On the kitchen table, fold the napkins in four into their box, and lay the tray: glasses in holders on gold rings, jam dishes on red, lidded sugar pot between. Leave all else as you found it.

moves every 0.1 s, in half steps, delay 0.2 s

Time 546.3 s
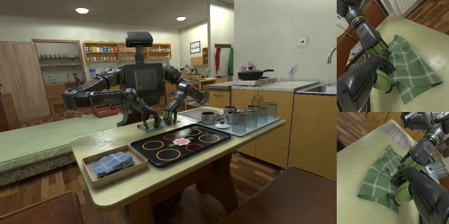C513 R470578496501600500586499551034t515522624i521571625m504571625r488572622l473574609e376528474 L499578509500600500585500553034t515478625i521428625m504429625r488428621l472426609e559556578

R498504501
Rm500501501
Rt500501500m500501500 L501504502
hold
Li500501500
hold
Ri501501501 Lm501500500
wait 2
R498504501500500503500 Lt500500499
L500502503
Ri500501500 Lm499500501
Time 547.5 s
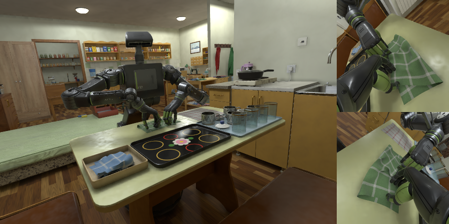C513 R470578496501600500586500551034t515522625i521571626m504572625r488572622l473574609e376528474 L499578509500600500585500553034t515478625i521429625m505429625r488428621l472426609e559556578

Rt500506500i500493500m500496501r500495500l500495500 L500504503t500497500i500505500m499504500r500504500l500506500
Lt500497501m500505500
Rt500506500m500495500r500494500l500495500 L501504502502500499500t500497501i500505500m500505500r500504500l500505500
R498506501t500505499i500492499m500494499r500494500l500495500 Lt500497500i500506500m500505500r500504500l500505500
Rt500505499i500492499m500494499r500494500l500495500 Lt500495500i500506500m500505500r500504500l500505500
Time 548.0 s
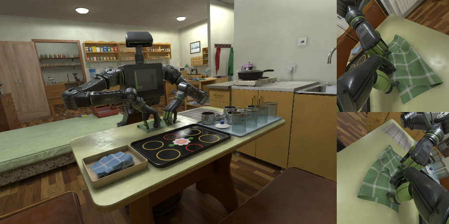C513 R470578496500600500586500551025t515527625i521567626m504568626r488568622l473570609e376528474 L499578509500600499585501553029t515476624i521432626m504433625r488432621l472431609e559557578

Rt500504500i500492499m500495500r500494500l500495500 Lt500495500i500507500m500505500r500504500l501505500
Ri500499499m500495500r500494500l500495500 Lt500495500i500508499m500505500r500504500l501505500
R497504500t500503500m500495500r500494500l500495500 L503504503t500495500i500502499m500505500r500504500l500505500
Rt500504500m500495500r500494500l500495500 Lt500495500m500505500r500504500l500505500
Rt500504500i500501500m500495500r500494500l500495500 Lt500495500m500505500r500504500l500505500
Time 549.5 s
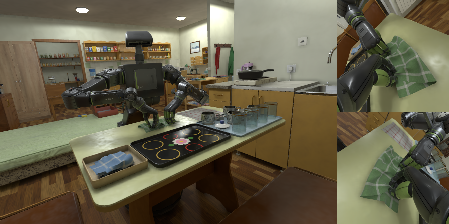C513 R470578496500600499586501551000t515542623i521559624m503552625r487551621l473554609e376528474 L499578509500600500585500553000t515460625i521440625m504450626r488449621l472449609e559556577

R498504501
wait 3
R498502501 L500500503
R497498503 L501496504500498500500
R496492501 L501490507500494500500
R496484501 L499484508500492500500m500507497
R497478503500502500500 L501478510500492500500
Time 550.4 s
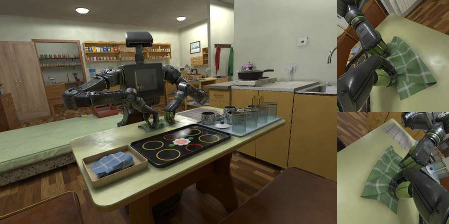C513 R470578496500600499586501551000t516544623i520558624m504552625r487551621l473554609e376528474 L499578509500600500584500554000t516458624i520442624m505449626r488450621l472448609e559556578

R497476503502502499500 L502476509500492500500
R497478503 L502478509500492500500
R497480503 L502480509500494500500
R498486501 L501486507500496500500
R498490501501502502500 L501490504500496500500
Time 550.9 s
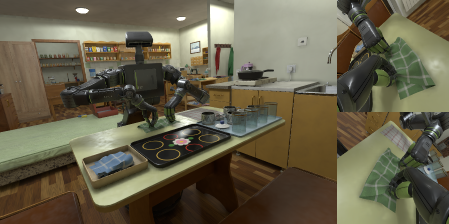C513 R469573496500600500587500550000t517545623i520558624m504552626r487551621l473554609e375526474 L500573511500600500580500561000t516458624i520442624m504449626r488450621l472448609e561555579

hold
hold
R500498500
hold
hold
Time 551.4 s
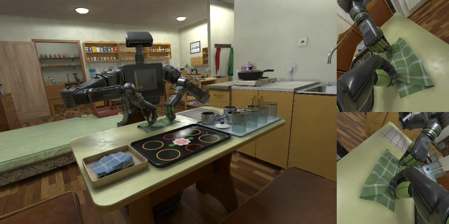C513 R468572496499600501587500549000t517545623i520558624m504552626r487551621l473554609e375525474 L500571512500600500578500562000t516458624i520442624m504449626r488450621l472448609e561554579

hold
hold
hold
hold
hold
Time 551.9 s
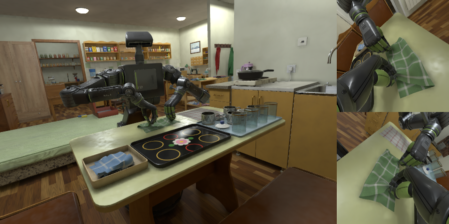C513 R468572496499600501587500549000t517545623i520559624m504552626r487551621l473554609e375525474 L500571512500600500578500562000t516458624i520442624m504449626r488450621l472448609e561554579

hold
hold
Rt500512495
hold
hold
hold
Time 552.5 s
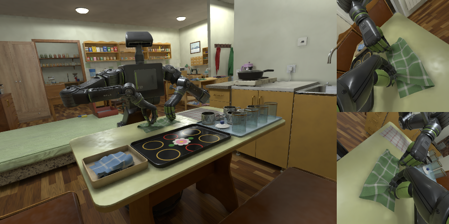C513 R468572496499600501587500549000t517545623i520559624m504552626r487551621l473554609e375525474 L500571512500600500578500562000t516458624i520442624m504449626r488450621l472448609e561554579

hold
hold
hold
hold
hold
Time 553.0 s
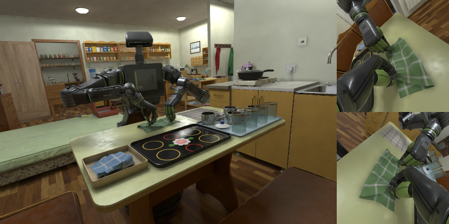C513 R468572496499600501587500549000t517545623i520559624m504552626r487551621l473554609e375525474 L500571512500600500578500562000t516458624i520442624m504449626r488450621l472448609e561554579

hold
hold
hold
hold
hold
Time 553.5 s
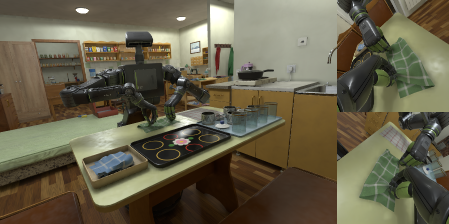C513 R468572496499600501587500549000t517545623i520559624m504552626r487551621l473554609e375525474 L500571512500600500578500562000t516458624i520442624m504449626r488450621l472448609e561554579

hold
hold
hold
hold
hold
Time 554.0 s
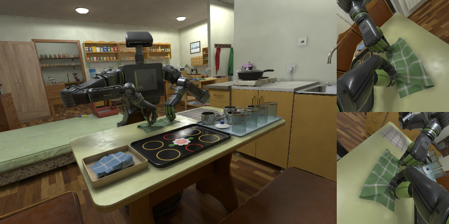C513 R468572496499600501587500549000t517545623i520559624m504552626r487551621l473554609e375525474 L500571512500600500578500562000t516458624i520442624m504449626r488450621l472448609e561554579

hold
hold
hold
hold
hold
hold
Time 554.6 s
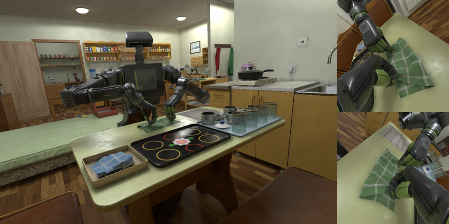C513 R468572496499600501587500549000t517545623i520559624m504552626r487551621l473554609e375525474 L500571512500600500578500562000t516458624i520442624m504449626r488450621l472448609e561554579

hold
hold
hold
hold
hold
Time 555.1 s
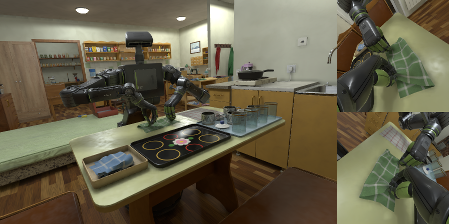C513 R468572496499600501587500549000t517545623i520559624m504552626r487551621l473554609e375525474 L500571512500600500578500562000t516458624i520442624m504449626r488450621l472448609e561554579

hold
hold
hold
hold
hold
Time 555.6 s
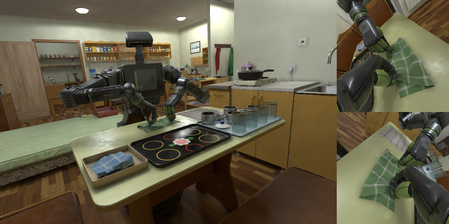C513 R468572496499600501587500549000t517545623i520559624m504552626r487551621l473554609e375525474 L500571512500600500578500562000t516458624i520442624m504449626r488450621l472448609e561554579

hold
hold
hold
hold
hold
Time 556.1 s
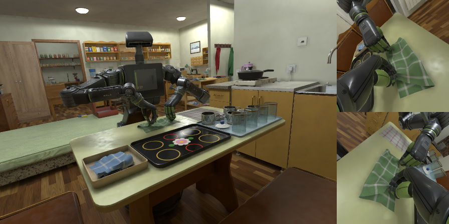C513 R468572496499600501587500549000t517545623i520559624m504552626r487551621l473554609e375525474 L500571512500600500578500562000t516458624i520442624m504449626r488450621l472448609e561554579

hold
hold
hold
hold
hold
